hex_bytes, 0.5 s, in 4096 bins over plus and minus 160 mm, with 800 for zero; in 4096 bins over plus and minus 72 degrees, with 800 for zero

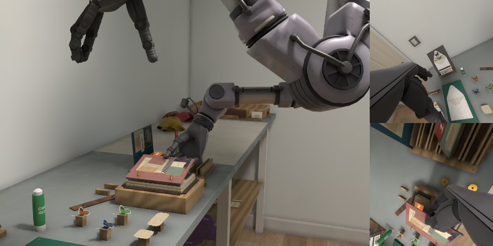R -45 306 1116, -63 25 -73, -3 94 35, 1, tips 15 38 124, 21 55 126, 5 53 126, -11 50 121, -28 47 109. L -112 14 694, 0 100 1, 100 0 -4, 96, tips 15 12 123, 26 -105 124, 5 -106 125, -16 -106 122, -40 -102 103. Base. Camera 407, 0 18 98, 100 -1 0

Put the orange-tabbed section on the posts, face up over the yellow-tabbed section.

7FA801804800800800D557FF78180280F8807FC80088D8007F189B8037E1880804800800800800800800000800800800800800800800800800800800800800800800800800800
